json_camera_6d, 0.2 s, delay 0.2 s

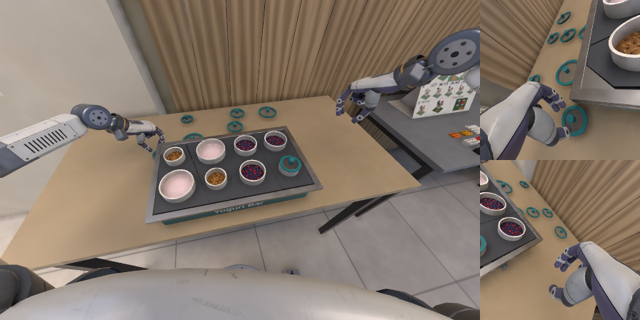R 332 -138 490, -1 63 78, -52 -67 53, 33, tips 15 23 124, 23 71 125, 6 71 125, -10 40 66, -21 39 59. L -347 -59 655, -1 62 79, -62 61 -49, 33, tips 15 -22 124, 23 -70 126, 6 -71 125, -10 -40 66, -22 -39 60. Base. Camera 533, 0 -62 -78
{"right": {"position": [0.332, -0.138, 0.490], "rotation": [-0.853, 0.401, -0.334, -0.522, -0.669, 0.528], "gripper": 0.033, "thumb": [0.015, 0.023, 0.124], "index": [0.023, 0.071, 0.125], "middle": [0.006, 0.071, 0.125], "ring": [-0.010, 0.040, 0.066], "little": [-0.021, 0.039, 0.059]}, "left": {"position": [-0.347, -0.059, 0.655], "rotation": [0.781, 0.493, -0.384, -0.625, 0.611, -0.486], "gripper": 0.033, "thumb": [0.015, -0.022, 0.124], "index": [0.023, -0.070, 0.126], "middle": [0.006, -0.071, 0.125], "ring": [-0.010, -0.040, 0.066], "little": [-0.022, -0.039, 0.060]}, "base": [0.000, 0.000, 0.000]}

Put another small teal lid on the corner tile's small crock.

{"right": {"position": [0.332, -0.138, 0.490], "rotation": [-0.852, 0.405, -0.333, -0.524, -0.669, 0.528], "gripper": 0.033, "thumb": [0.015, 0.023, 0.124], "index": [0.023, 0.071, 0.125], "middle": [0.006, 0.071, 0.125], "ring": [-0.010, 0.040, 0.066], "little": [-0.021, 0.039, 0.059]}, "left": {"position": [-0.346, -0.050, 0.665], "rotation": [0.783, 0.489, -0.384, -0.621, 0.611, -0.490], "gripper": 0.030, "thumb": [0.015, -0.026, 0.124], "index": [0.023, -0.067, 0.126], "middle": [0.006, -0.068, 0.125], "ring": [-0.010, -0.040, 0.066], "little": [-0.021, -0.039, 0.060]}, "base": [0.000, 0.000, 0.000]}
